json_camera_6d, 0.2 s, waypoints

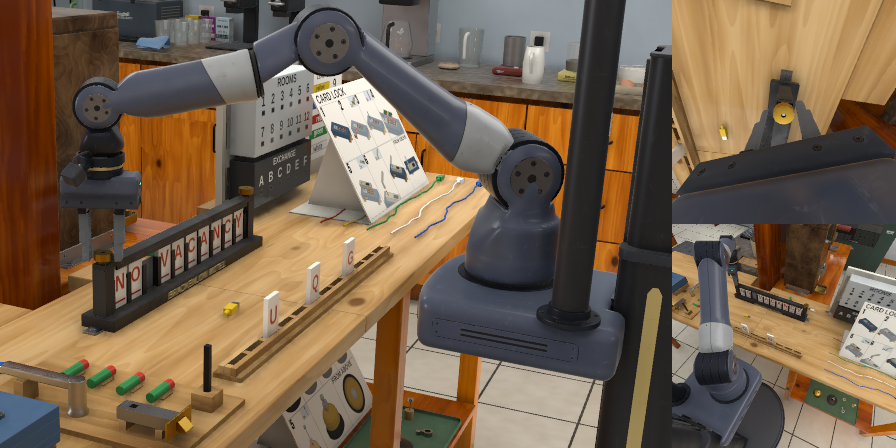R -348 42 1493, -4 96 27, -100 -2 -7, 35. Base. Camera 1389, 5 -96 -28
{"arm": {"position": [-0.348, 0.042, 1.493], "rotation": [0.064, 0.276, -0.959, -0.997, -0.022, -0.073], "gripper": 0.035}, "base": [0.000, 0.000, 0.000]}

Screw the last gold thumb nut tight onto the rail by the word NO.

{"arm": {"position": [-0.348, 0.042, 1.492], "rotation": [0.517, 0.260, -0.816, -0.855, 0.104, -0.508], "gripper": 0.035}, "base": [0.000, 0.000, 0.000]}
